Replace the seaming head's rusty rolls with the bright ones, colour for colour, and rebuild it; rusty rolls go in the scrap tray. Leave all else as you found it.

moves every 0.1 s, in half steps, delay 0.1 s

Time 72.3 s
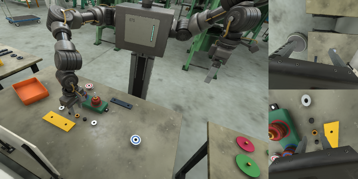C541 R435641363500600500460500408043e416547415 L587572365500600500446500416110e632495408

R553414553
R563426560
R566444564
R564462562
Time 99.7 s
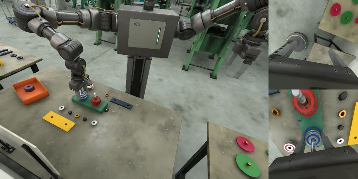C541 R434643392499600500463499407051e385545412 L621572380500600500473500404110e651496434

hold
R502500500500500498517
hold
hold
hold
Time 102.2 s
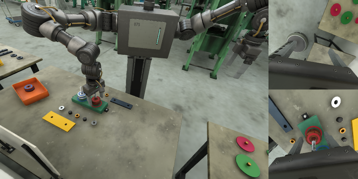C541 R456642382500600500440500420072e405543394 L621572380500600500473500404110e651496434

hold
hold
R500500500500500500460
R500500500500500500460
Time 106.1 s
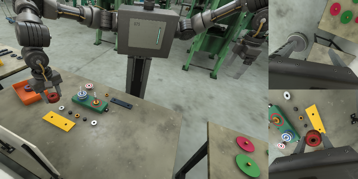C541 R412619360500600501439500421050e389531412 L620573378500600500471500404110e651496433

R493496505 L494496503 B487501440
B485501433
R496498504 L496498502 B485501434
B487501441
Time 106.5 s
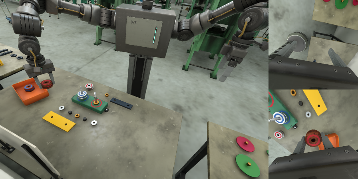C541 R392619387500600500427500432050e379531438 L599572369500600500456500410110e641496419

B490501454
L506502499 B494500472
R504496496
R505496494 L506502499
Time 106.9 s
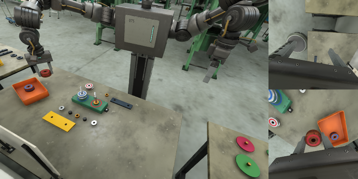C541 R381619407500600500419500441050e373531463 L585572365500600500445500416110e630496408

hold
hold
hold
hold
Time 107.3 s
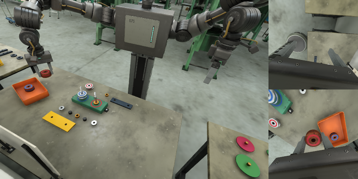C541 R382619405500600500419500441050e374531463 L586573364500600500446500416110e631496408

hold
hold
L502500500
R502496500
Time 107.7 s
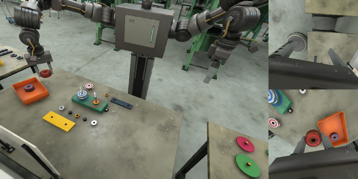C541 R382619406500600500419500441050e374531463 L586572365500600500446500416110e631496408

hold
hold
R490508497
R477524490
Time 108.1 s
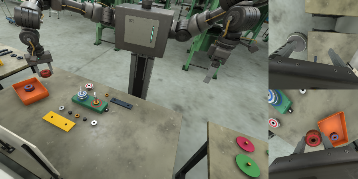C541 R382619406500600500419500441050e374531463 L586572365500600500446500416110e631496408

R450542477
R425552465
R410554457
R410550457
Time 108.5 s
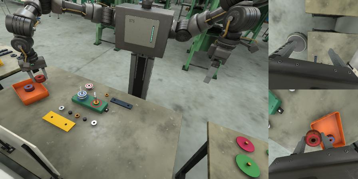C541 R371628401501600501419501441050e374536459 L586572365500600500446500416110e631496408

R431544469e516548457
R459538482
R482524494
R494508497
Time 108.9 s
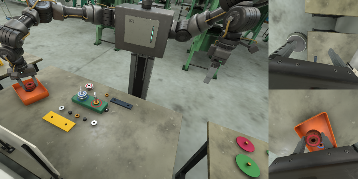C541 R359637395500600501419501441050e378544450 L586572365500600500446500416110e631496408

hold
hold
hold
R500518498
R500540496
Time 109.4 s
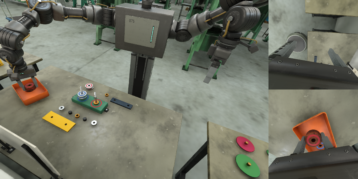C541 R359637395500600500419500441050e378546449 L586572365500600500446500416110e631496408

R500560498e501550490
R500560498e501552492
R500548502e501536494
R502530500
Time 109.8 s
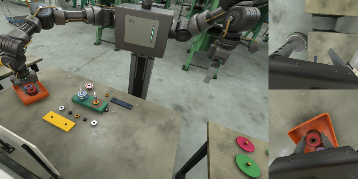C541 R359647395500600501419500441050e379553448 L586572365500600500446500416110e631496408

R502512500
R502506500500500500516
hold
hold
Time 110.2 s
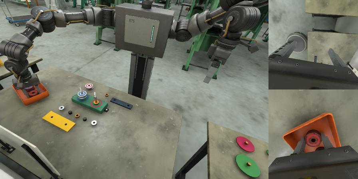C541 R359652394500600500419500441050e379556447 L586572365500600500446500416110e631496408

hold
R500500502
hold
hold
